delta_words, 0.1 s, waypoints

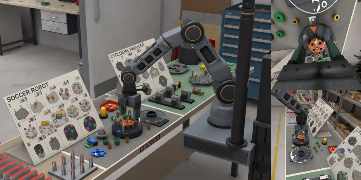R -38 815 1738, 0 100 0, 81 0 -59, 67. Base. Camera 899, -1 37 93, 100 2 0

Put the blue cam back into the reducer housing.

R up 30 ccw 5 B500500500
